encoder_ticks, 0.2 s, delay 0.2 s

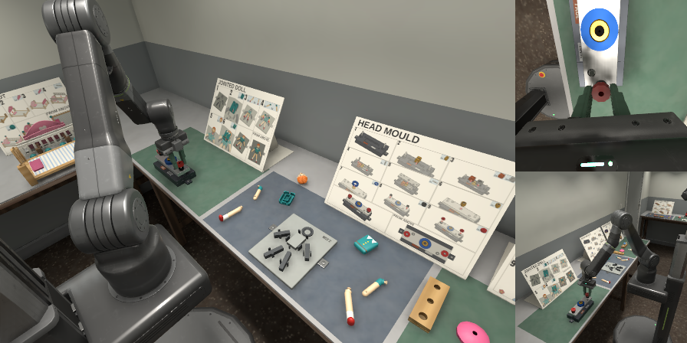R joints -57 47 92 0 40 -36, 379 367 86, 1 1 -100, 100 5 1, 28. Torso joints 484. Base. Camera 35 -532 687, 50 62 -60, 72 -69 -11
1403,2582,3096,2048,2507,1633,28,484,0,0,2048

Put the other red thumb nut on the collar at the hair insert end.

1403,2584,3098,2046,2505,1876,0,484,0,0,2048
